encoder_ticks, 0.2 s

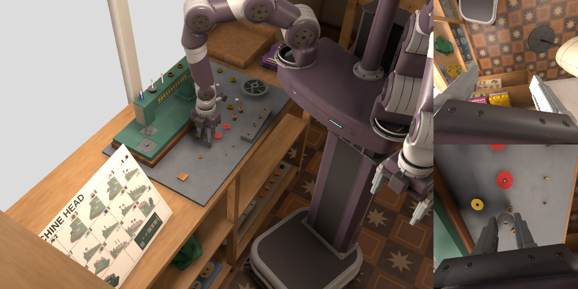R joints 33 57 30 102 -2 -10 -51, 304 -344 72, 1 0 -100, -34 94 -1, 31. L joints 36 -9 27 111 0 50 -36, 294 359 431, 0 0 -100, 0 100 0, 94. Torso joints 934. Base. Camera 946 574 1230, -41 -54 -73, -79 61 -1
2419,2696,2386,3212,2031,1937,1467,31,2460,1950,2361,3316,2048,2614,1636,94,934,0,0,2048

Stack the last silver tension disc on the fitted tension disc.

2439,2627,2341,3245,1991,2021,1487,21,2460,1950,2360,3316,2048,2615,1635,94,934,0,0,2048
